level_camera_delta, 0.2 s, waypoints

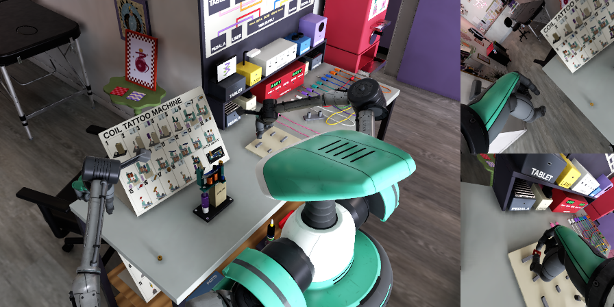R 109 990 1281, -6 100 3, 3 -2 100, 3, tips 18 33 106, 19 58 108, 6 44 65, -10 42 58, -22 41 53. L -308 751 695, 0 100 -1, 61 -1 -79, 17, tips 15 -25 124, 15 -69 126, 7 -44 74, -10 -40 66, -21 -39 59. Base. Camera 1950, 0 65 76, 100 0 0

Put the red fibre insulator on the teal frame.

R486489477500481499497t500502498i501496498m500500500r500500500l500500500 L500500500500500500501t500499500i500500500m500500500r500500500l500500500 B500500500
